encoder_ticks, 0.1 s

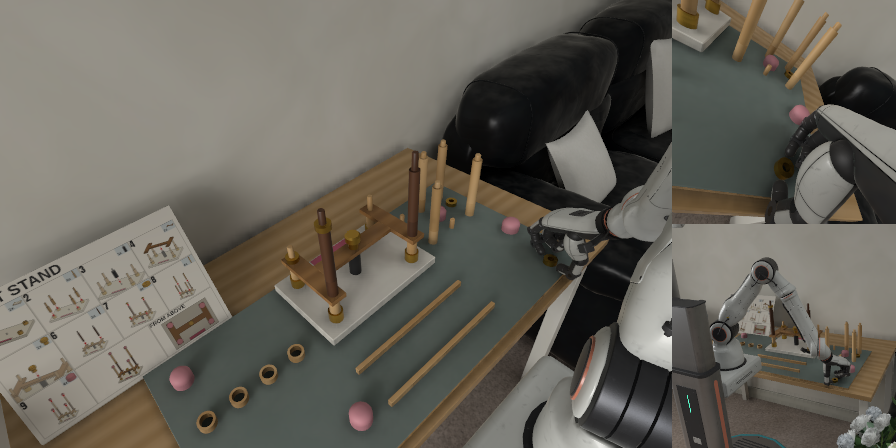R joints 74 34 121 80 36 -146, 324 -453 10, 3 -1 -100, 94 -33 3, 25, tips 23 34 154, 24 99 156, 9 62 105, -14 57 94, -30 55 84. Torso joints 496. Base. Camera 84 351 781, 62 -45 -65, -65 -76 -9
2887,2430,3420,2958,2453,391,25,23,34,154,24,99,156,9,62,105,-14,57,94,-30,55,84,496,0,0,2048

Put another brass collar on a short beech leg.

2888,2431,3420,2959,2452,389,18,24,40,154,24,94,156,9,62,105,-14,57,94,-30,55,84,495,0,0,2048
